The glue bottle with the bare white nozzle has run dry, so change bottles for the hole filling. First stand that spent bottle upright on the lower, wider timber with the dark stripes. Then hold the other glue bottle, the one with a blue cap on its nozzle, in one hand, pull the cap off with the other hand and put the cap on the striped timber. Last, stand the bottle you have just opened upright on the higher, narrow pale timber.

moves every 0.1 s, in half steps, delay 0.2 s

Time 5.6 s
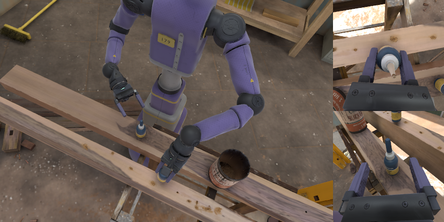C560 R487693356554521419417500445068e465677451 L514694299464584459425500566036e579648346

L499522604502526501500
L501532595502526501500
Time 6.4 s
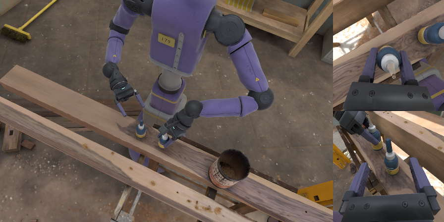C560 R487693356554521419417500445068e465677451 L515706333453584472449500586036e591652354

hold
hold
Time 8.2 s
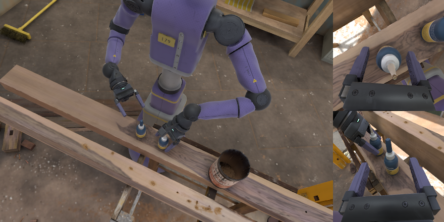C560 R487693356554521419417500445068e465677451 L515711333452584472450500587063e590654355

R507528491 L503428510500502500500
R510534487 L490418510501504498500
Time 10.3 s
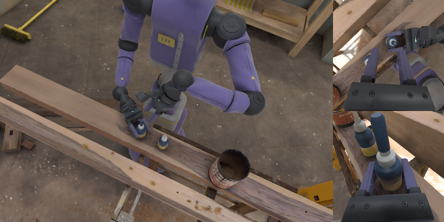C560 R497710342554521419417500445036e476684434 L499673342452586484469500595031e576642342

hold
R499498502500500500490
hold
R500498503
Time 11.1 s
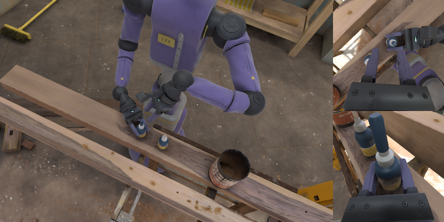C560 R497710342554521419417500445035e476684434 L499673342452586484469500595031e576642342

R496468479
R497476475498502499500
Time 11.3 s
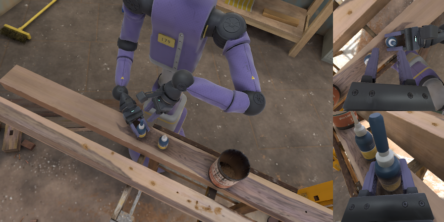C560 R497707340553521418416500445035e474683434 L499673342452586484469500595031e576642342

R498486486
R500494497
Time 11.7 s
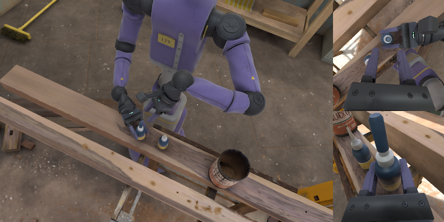C560 R496703336553521418416501446035e473683431 L499674342452586484469500595031e576642342

L498504503
L487526500
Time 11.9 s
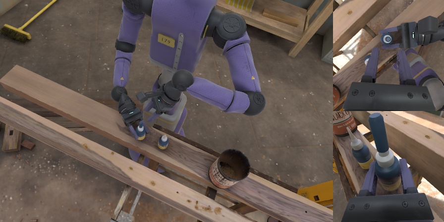C560 R496703337553521418416500446035e473683431 L499673342452586484469500595031e576642342

L478548495
L475554496
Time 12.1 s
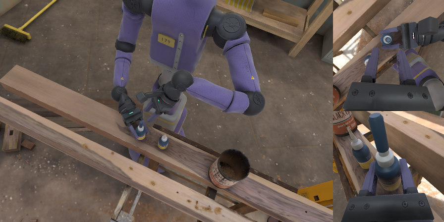C560 R496703337553521418416500446035e473683431 L499675342452586484469500595031e576642342

L478548495
L482536496
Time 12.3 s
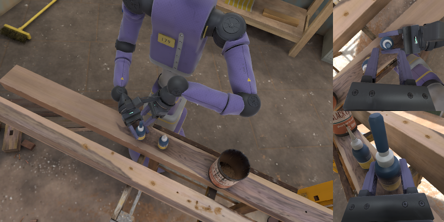C560 R496704337553521418416500446035e473683431 L495682341452586484469500595031e573647343

L487526500
L494514501
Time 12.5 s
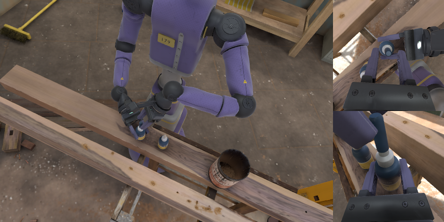C560 R496704337553521418416500446035e473683431 L493687340452586484469500595031e571649344

hold
hold
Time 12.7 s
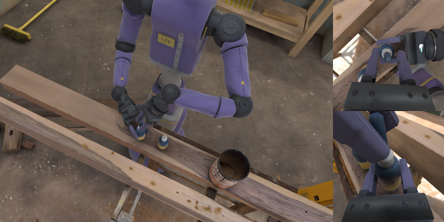C560 R496704337553521418416500446035e473683431 L492689340452586484469500595031e571650344

L500498503500500500470
hold
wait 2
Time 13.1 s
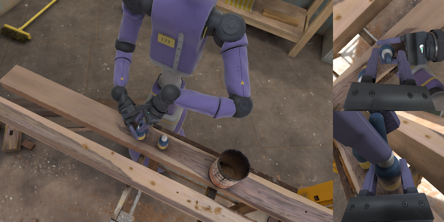C560 R496704337553521418416500446035e473683431 L492689340452586484469500595031e571650344

hold
hold
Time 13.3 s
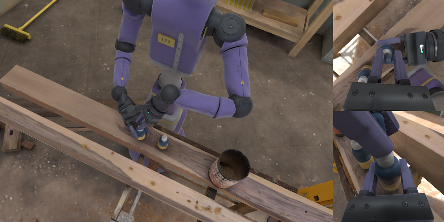C560 R496704337553521418416500446035e473683431 L492689340452586484469500595012e570650344

L500498503
L500492503
L500482503
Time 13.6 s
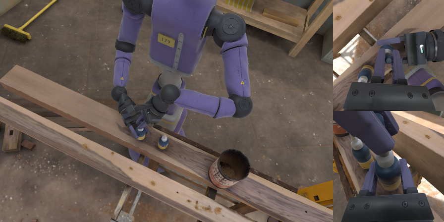C560 R496703337553521418416500446035e473683431 L492689340452586484469500595011e570650344

L500474503
L500466503
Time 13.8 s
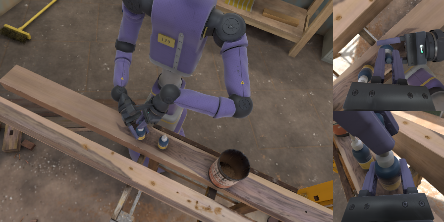C560 R496703337553520418416500446035e473683431 L492688340452587484469500595011e570650344

L503460502
L502460504
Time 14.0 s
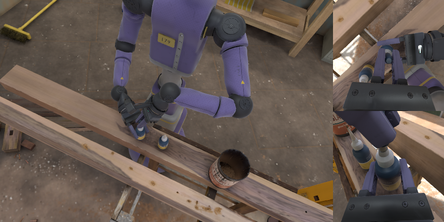C560 R496703337553521418416500446035e473683431 L492685340452586484469500595011e570649344

L500474503
hold
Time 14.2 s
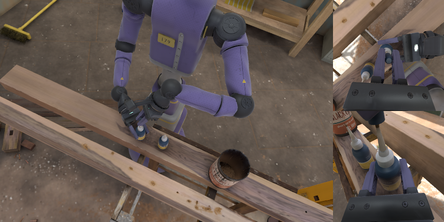C560 R496704337553521418416500446035e473683431 L492680340452586484469500595011e570646342

L500498503
hold
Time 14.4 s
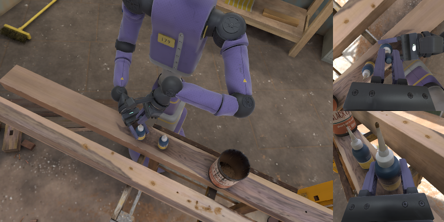C560 R496704337553521418416500446035e473683431 L492679340452586484469500595011e570646342

R497496500 L502500504
R481482498500502500500 L508506512
R461468492500506500500 L515514520
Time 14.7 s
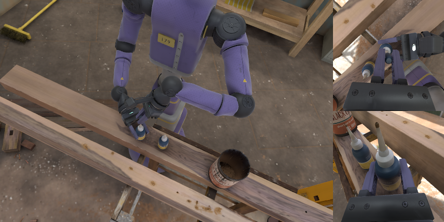C560 R496703337553521418416500446035e473683431 L492679340452586484469500595011e570646342

R439462474500514500500e480494484 L510534523
R424462458500522500500 L499554520500502500500
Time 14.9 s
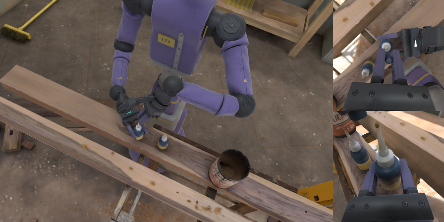C560 R492700335551521417415500448035e470682431 L494680342452586484469500595011e571647343

R420468447500524500500 L492566517
R420476439500524500500 L486572514e487530513
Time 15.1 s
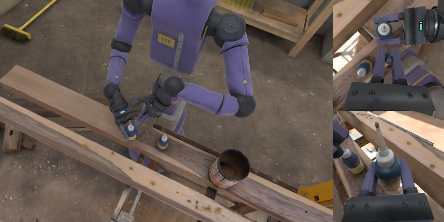C560 R486697332546521414412500453035e469682430 L494684344452586485469500595011e572648343

R429482441500524500500 L484574513500502500500
R439490449500524500500 L487572510
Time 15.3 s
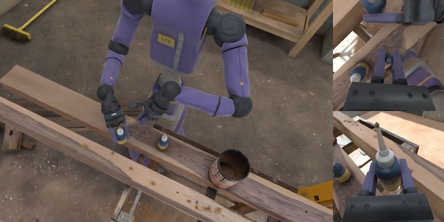C560 R477694326539521410408500461035e467681426 L492692345452586485470500595011e571652345

R453498460499520502500 L490568510
R467504471499514502500 L492562507
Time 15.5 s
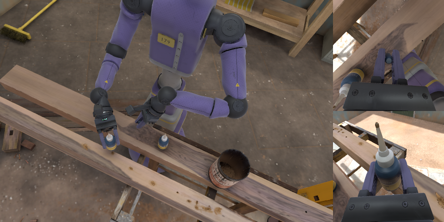C560 R467692318529521407404500471035e465679417 L490703346452587486471500596011e569657348

R482506484500508500500 L496550505
R494506495 L500538503
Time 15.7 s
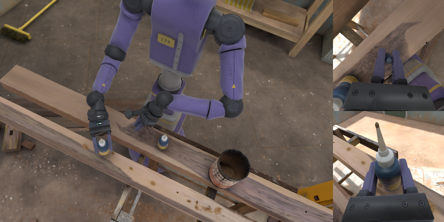C560 R464693315524521405403500475035e465679416 L489709347452586486471500596011e568659349

L502528501
L502518501
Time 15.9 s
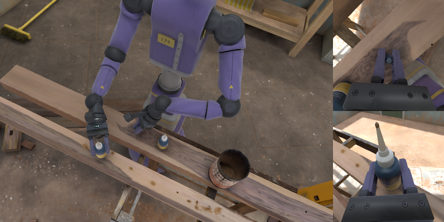C560 R462694313522521405403500477035e465678413 L489715347452586486471500596011e567662351

L502508504
hold
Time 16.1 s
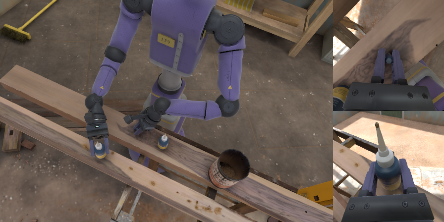C560 R462694313522521405403500477035e465678413 L489717347452586485471500596011e566663352

hold
hold
hold
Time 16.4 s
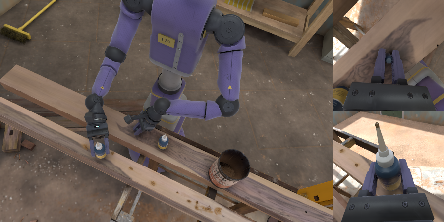C560 R462694313522521405403500477035e465678413 L489717347451586485471500596011e566663352

R503498502
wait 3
L502502501498500499519
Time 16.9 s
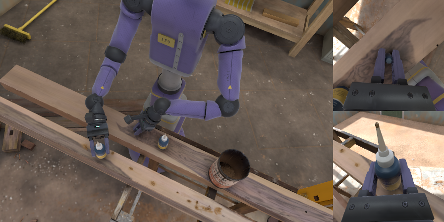C560 R462694313522521405403500477035e466678413 L489717347451586485471500596011e566663352

hold
hold
hold
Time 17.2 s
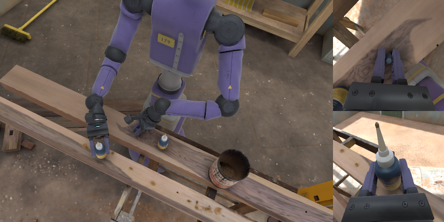C560 R462694313522521405403500477035e466678413 L489717347452586485471500596018e566663352

R502498504 L505486504
R502502504 L511466506
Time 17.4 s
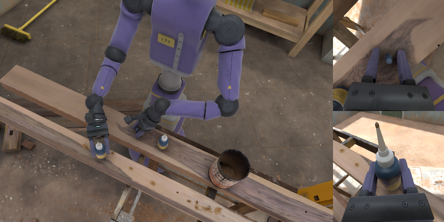C560 R462694313522521405403500477035e466678413 L489718347452586485471500596030e566663352

R502506504 L517446508
R502508504 L519434508
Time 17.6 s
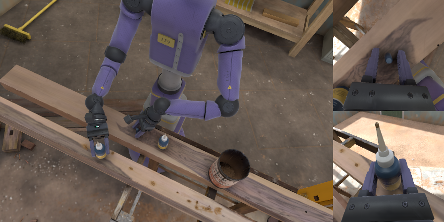C560 R462694313522521405403500477035e466678413 L489716347452586485471501596030e568662351

R502508504 L519428508e517464478
R502508504 L519430508
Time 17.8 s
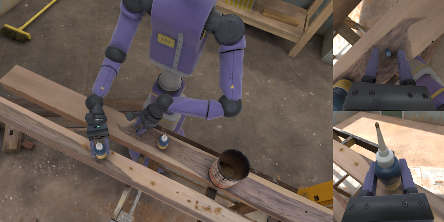C560 R462695313522521405403500477035e466678413 L491711348452586485471501596030e569661351

R500508503 L515438507
R500506503 L511444506
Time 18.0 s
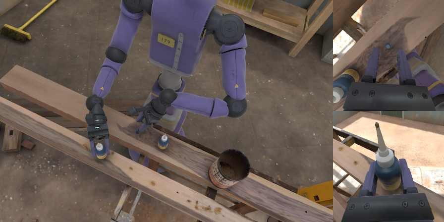C560 R462697313522521405403500477035e467678413 L494701348452586485471501596030e572655348

R502504504 L506460505
L503482502
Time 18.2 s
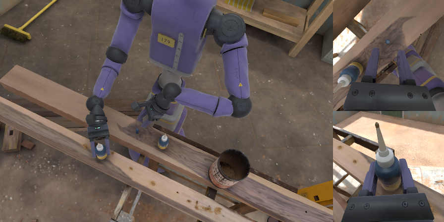C560 R462698313522521405403500477035e467678412 L495694349452586485471501596030e573653346

hold
hold
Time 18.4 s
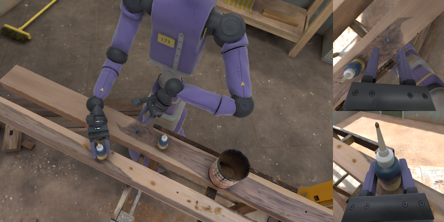C560 R462698313522521405403500477035e467678412 L496691349452586485471501596030e573652346

R500500503500500500527
hold
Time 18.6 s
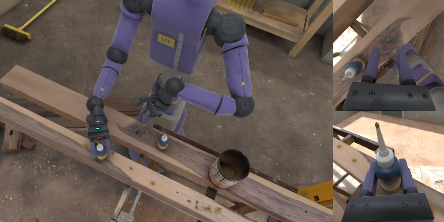C560 R462698313522521405403500477035e467678412 L496691349452586485471501596030e573652346

hold
hold
